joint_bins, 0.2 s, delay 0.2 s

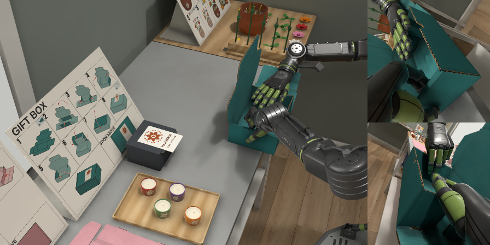R joints 38 29 -41 64 106 -62 -73, 514 -107 5, -2 44 -90, 28 86 42, 25, tips 49 106 74, 26 141 100, 4 150 106, -17 145 98, -40 122 86. L joints 68 39 -89 87 86 -33 -57, 547 95 41, 44 0 -90, 0 100 0, 16, tips 16 -32 124, 23 -63 124, 6 -62 124, -10 -43 56, -22 -42 51. Torso joints 457. Base. Camera 364 1099 948, 29 -70 -65, -92 -39 1

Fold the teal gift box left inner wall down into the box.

128 128 128 128 128 128 128 71 128 128 128 128 128 128 128 126 130 128 128 128 128 129 127 126 127 129 126 130 130 125 8 128 129 128 128 127 128 128 127 128 128 128 128 128 128 128 128 128 128 128
